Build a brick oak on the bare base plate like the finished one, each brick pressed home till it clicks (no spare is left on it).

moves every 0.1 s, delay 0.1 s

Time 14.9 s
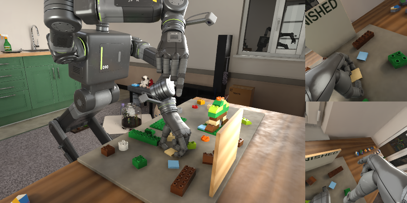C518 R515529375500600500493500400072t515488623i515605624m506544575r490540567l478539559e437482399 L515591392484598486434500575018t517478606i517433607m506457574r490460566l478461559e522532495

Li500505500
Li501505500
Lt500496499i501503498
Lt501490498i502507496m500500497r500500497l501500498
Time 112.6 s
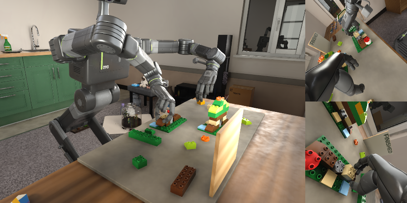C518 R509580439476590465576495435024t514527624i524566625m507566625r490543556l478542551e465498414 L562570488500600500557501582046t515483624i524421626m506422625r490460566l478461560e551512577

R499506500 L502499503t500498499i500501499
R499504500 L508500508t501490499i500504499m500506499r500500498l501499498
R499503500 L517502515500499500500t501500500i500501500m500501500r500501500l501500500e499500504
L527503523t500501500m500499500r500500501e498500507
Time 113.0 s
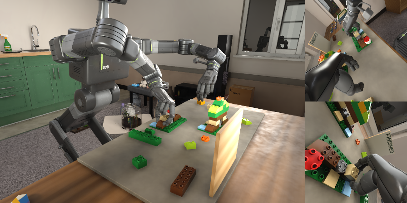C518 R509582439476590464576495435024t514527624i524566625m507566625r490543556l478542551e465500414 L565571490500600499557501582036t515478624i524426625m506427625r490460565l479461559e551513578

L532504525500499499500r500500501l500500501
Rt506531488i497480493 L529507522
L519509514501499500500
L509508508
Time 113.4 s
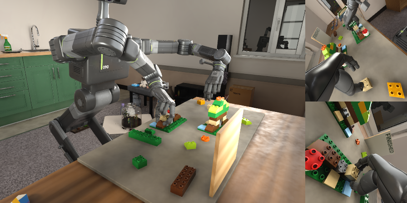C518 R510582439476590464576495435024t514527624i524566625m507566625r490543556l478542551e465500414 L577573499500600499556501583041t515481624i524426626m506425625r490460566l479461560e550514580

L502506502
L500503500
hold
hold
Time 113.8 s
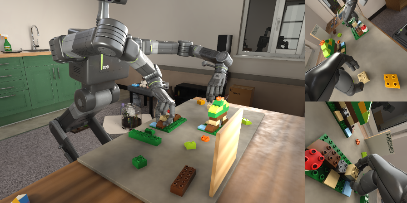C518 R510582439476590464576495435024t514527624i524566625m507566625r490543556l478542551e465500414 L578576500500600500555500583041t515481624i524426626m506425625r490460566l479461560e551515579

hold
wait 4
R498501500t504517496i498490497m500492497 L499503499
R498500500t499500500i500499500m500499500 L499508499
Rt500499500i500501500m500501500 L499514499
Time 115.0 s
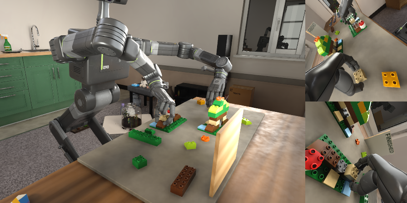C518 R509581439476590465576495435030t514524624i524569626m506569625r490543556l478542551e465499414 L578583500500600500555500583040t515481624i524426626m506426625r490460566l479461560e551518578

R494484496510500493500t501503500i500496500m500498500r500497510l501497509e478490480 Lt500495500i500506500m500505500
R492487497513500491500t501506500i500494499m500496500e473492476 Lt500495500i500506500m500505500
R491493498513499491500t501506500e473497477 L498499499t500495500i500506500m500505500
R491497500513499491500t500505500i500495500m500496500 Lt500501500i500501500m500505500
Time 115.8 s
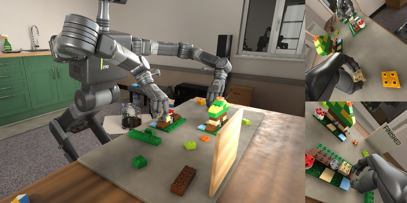C518 R505577440498600497576500435012t516535623i523561625m506562624r490540566l479539559e444499397 L578584500500600500555500584027t515475624i524434626m506433625r490460565l479461559e551518578

R499502500503500498500t501507498i500495499m500496499r500500498l500500499 Li498518494r500500497l501499497
R500502501t499491503i501504502m500503502r500500501l500500501 Lm499516494r500500497l501500497
R499502500i501503501m500502501 Li497518494r500500497
R498504499 Lt505467488r500500497l500500498
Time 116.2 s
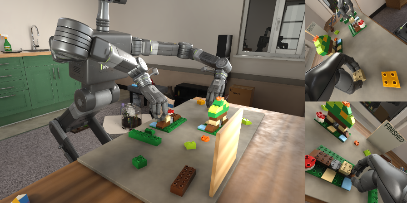C518 R505578440500600500576500435012t515534624i524561625m506562625r490540565l479539559e443501396 L578584500500600500555500584026t514474624i524434626m506433625r490460561l479461555e551518578

R498505499
R498507499 Lt505467487r500499497l500500498
R497508499i500501500
R496510498e501503500 Ll500499498
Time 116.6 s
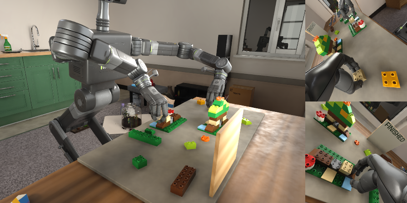C518 R505580440501600500576499435015t515531624i524560625m506562625r490540566l479539559e443502396 L578584500500600500555500584026t515474624i523434626m506434625r490459558l479461553e551518578

R496511498
Ri500504501 Lr499499499
Ri500505502
R495509499i500506502 Lt503467487l500499499
Ri501507502 Lr500499499
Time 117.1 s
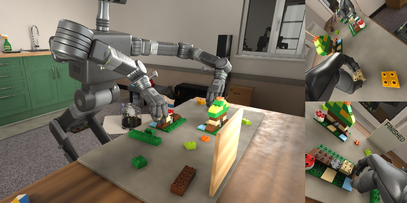C518 R505580440502600500576498435014t515531624i523559624m506562625r490540566l479539559e442502396 L578584500500600500555500584026t515474624i523434626m506434625r490458556l478458551e551518578

Ri501507503
R495507500i501508503
R495502502
R494498504i501509503 L499495499
R495494505 L498489499500499499500
R496491504 L492481494500493499500
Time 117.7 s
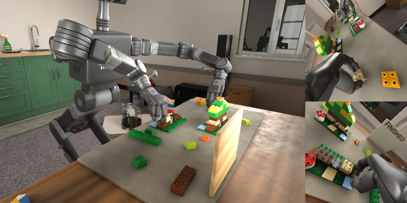C518 R504580440501600500576499435017t515531624i524565627m506562625r490540566l479539559e443501396 L578583499500600500555500583026t515474624i523434626m506434625r490458556l478458551e551518578

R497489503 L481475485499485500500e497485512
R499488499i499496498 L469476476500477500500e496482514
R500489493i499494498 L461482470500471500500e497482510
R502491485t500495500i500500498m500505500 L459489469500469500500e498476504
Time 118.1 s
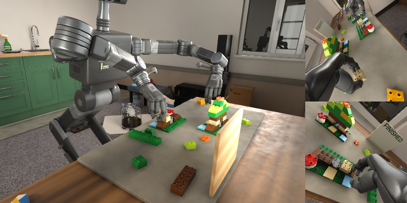C518 R504576441500600500576500435018t515531624i524566626m506562625r490540566l479539559e441499396 L570575493500600501534499594026t515474624i523434626m506434625r490458556l478458551e549511583

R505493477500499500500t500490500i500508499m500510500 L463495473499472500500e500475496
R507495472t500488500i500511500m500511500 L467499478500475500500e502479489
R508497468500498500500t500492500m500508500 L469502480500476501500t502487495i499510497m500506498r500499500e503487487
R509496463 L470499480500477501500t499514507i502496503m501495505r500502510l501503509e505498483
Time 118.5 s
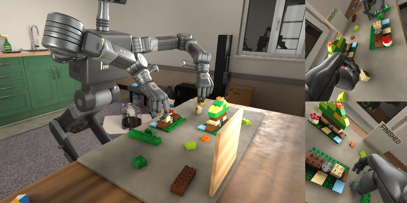C518 R506573432500600500577500436036t515521624i524573625m506573625r490540566l479539559e434497393 L556574483501600501497499600000t516452617i522445623m505447620r490458556l478458551e550503580

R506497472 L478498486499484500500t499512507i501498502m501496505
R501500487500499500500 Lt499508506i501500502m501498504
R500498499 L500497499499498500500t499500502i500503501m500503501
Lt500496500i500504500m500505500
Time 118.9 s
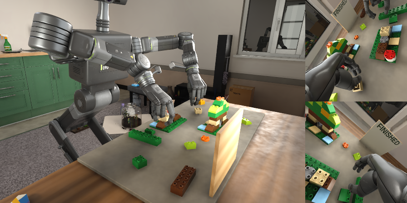C518 R508573422500600500578500437040t515519624i524575625m506575625r490540566l479539559e430498391 L549573478501600500479500598004t515463624i524444626m507444625r490460566l479462559e551504577

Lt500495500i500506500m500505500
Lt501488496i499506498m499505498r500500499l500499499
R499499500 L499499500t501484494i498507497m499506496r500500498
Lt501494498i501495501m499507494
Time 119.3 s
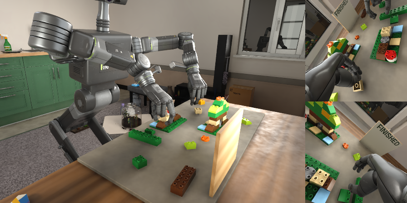C518 R508573423500600500578500437040t515519624i524575625m506575625r490540566l479539559e430498391 L549573478500600500479500598000t515457624i524449626m506449625r490460565l479461559e551504577

Lt500517504i500479504m499512481
Lt498541503i496460502m499512464r500500501
Lt496551499i493457498m500504459r500500502
Lt500538497i494469496m501497472l500500501
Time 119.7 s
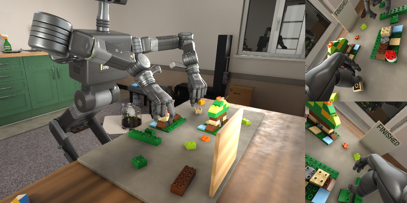C518 R508573423500600500578500437040t515519624i524575625m506575625r490540566l479539559e430498391 L549573478500600500479500598025t514481628i522419629m505462596r490460565l479461559e551504577

Lt501522496i494483495
Lm501499496
Lt501504499m501499497
Lm500499498
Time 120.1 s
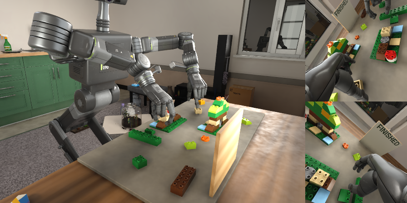C518 R508573423500600500578500437040t515519624i524575625m506575625r490540566l479539559e430498391 L549573478500600500479500598068t515511623i515399625m506457576r490460566l478461559e551504577

hold
L500499501t500497501i500502500
L504498502500503503500t500492501i500508500
L509497504499506507500t500489501i500510500
L516497508498509512500t499488500e498512510
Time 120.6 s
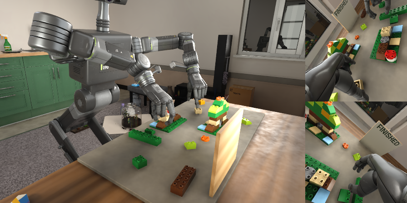C518 R508573423500600500578500437040t515519624i524575625m506575625r490540566l479539559e430498391 L550573478497600500481499598060t515506624i515406626m506456575r490460566l478461559e550504578

L520498511498511516500t499489500i500508499e499521509
L518503510498512516500t500488500i500511500
L512507507498511513500t500487500i500512500
L506508503499508509500t500489500i500506500
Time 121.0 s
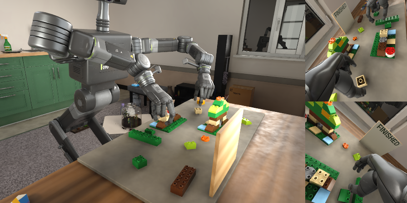C518 R508573423500600500578500437040t515519624i524575625m506575625r490540566l479539559e430498391 L557574482477597499496500600040t515492624i515418625m506456575r490460566l478461559e551512580

L502506501500504505500t500491500i500505500
L499503500500502502500t500498500i500504500
L498501500t500498500i500503500
L499500500t500499500i500504500m500500499
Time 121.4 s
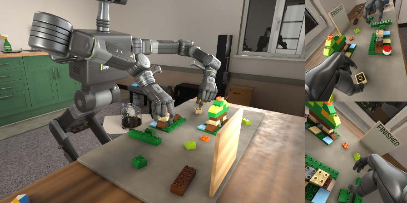C518 R508573423500600500578500437040t515519624i524575625m506575625r490540566l479539559e430498391 L558576483471596500502500600027t515483624i515424626m506456575r490460566l478461559e551514578

L499500500500500500500t501492499i501509499m500500498r500500498l501500498
Lt500499500i500502500m501500500r500501500l501500500
Li500498500m500500501r500500501
Lr500500501
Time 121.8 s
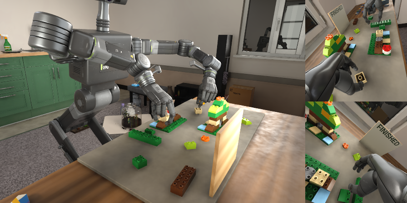C518 R508573423500600500578500437040t515519624i524575625m506575625r490540566l479539559e430498391 L558577483470596500502500600021t515479624i516429625m506457574r490460565l479461559e551514578

L499501500
L499505500501501501500
L499511500501501502500
L499516500
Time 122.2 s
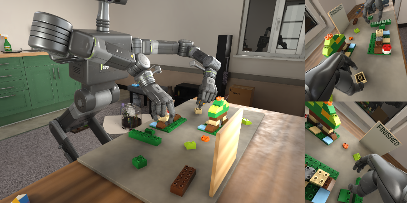C518 R508573423500600500578500437040t515519624i524575625m506575625r490540566l479539559e430498391 L558578483470595501503499600025t515481624i515426625m506457574r490460566l479461559e551516577

L500516501
L499511501
L499505500
hold
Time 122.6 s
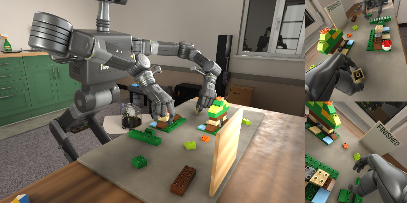C518 R508573423500600500578500437040t515519624i524575625m506575625r490540566l479539559e430498391 L558584483469595501503499600025t515481624i515426625m506457574r490460566l479461559e551518576

hold
hold
Lt500494500i499505500
hold
Lt500494500i500505500
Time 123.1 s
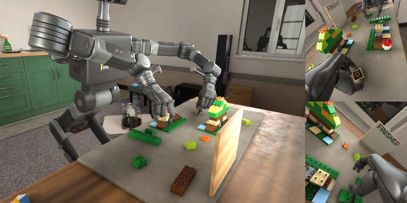C518 R508573423500600500578500437040t515519624i524575625m506575625r490540566l479539559e430498391 L558584483469595502503499600020t515477625i515429626m506457574r490460566l479461559e551518576

Lt500495500i500506500
Lt500495500i500506500
Lt500498499i500503499
Lt501491498i502509498m500500498r500500498l500500499
Lt501485496i502515496m500500497r500500497l500500497
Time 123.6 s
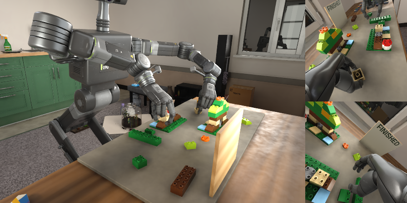C518 R508573423500600500578500437040t515519624i524575625m506575625r490540566l479539559e430498391 L558584483469595502503499600016t515475625i515431626m506457574r490460566l479461559e551518576

Lt501483495i502517495m500500497r500500497
Lt502482495i502517495m500500497r500500497l501500497
Lm500500497r500500497
Lm500500497r500500497l500500498
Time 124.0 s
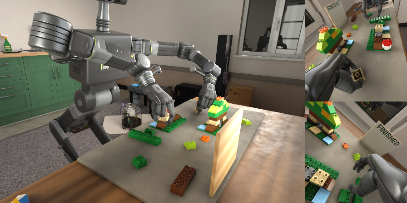C518 R508573423500600500578500437040t515519624i524575625m506575625r490540566l479539559e430498391 L558584483469595502503499600014t515474624i515433625m506456571r490460562l479460556e551518576

Li502517495m500500497r500500497l500500498
hold
L499498500m500500497r500499497l500499498
L499496500
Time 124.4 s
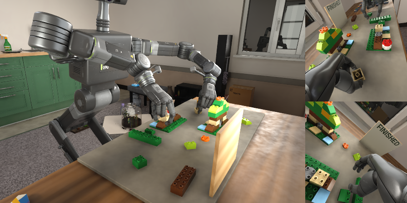C518 R508573423500600500578500437040t515519624i524575625m506575625r490540566l479539559e430498391 L558584483469595502503499600014t515474624i515433625m506456567r490460559l479460553e551518576

L499494500499500499500m500500497l500499498
L498492501499500497500
L497491501500500491500t501482495m500499498r500499499l500499499e499487506
L496490501500499485500
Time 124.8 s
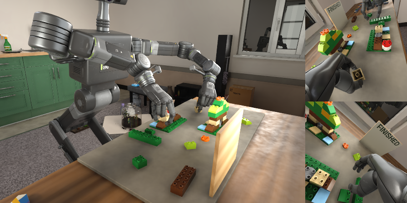C518 R508573423500600500578500437040t515519624i524575625m506575625r490540566l479539559e430498391 L558582483474596501503500600014t515474624i515433625m506456564r490459557l478459552e551516578

L496490500499500481500
L495491500499500480500r499499499
L495492500500500481500
L495492500500500481500
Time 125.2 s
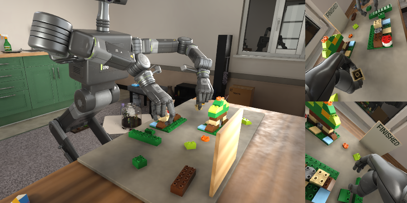C518 R508573423500600500578500437040t515519624i524575625m506575625r490540566l479539559e430498391 L557579483500600500502500600015t515474624i515433625m506455563r490458556l478458551e550510581

L495494500500500481500
L495494500500500480500
L496496500500500480500e500497499
L496497500499500480500e501501497
